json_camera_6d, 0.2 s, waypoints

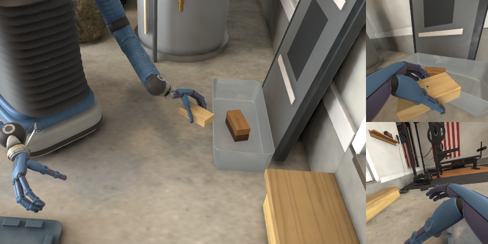R -396 206 1098, 78 61 12, -21 43 -88, 116, tips 15 -27 139, 23 111 142, 6 111 142, -11 112 137. L 63 -37 1618, 50 82 29, -63 57 -52, 72, tips 15 3 146, 23 -84 142, 6 -83 142, -11 -83 138. Camera 1191, 5 -77 -64
{"right": {"position": [-0.396, 0.206, 1.098], "rotation": [0.590, -0.662, -0.461, -0.205, 0.430, -0.879], "gripper": 0.116, "thumb": [0.015, -0.027, 0.139], "index": [0.023, 0.111, 0.142], "middle": [0.006, 0.111, 0.142], "ring": [-0.011, 0.112, 0.137]}, "left": {"position": [0.063, -0.037, 1.618], "rotation": [0.590, -0.077, -0.804, -0.634, 0.572, -0.520], "gripper": 0.072, "thumb": [0.015, 0.003, 0.146], "index": [0.023, -0.084, 0.142], "middle": [0.006, -0.083, 0.142], "ring": [-0.011, -0.083, 0.138]}}

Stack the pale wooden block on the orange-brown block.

{"right": {"position": [-0.395, 0.206, 1.098], "rotation": [0.590, -0.662, -0.461, -0.205, 0.429, -0.880], "gripper": 0.116, "thumb": [0.015, -0.027, 0.139], "index": [0.023, 0.111, 0.142], "middle": [0.006, 0.111, 0.142], "ring": [-0.011, 0.111, 0.137]}, "left": {"position": [0.114, -0.056, 1.631], "rotation": [0.487, -0.038, -0.872, -0.751, 0.491, -0.441], "gripper": 0.059, "thumb": [0.016, -0.013, 0.148], "index": [0.022, -0.069, 0.140], "middle": [0.006, -0.076, 0.140], "ring": [-0.011, -0.079, 0.137]}}
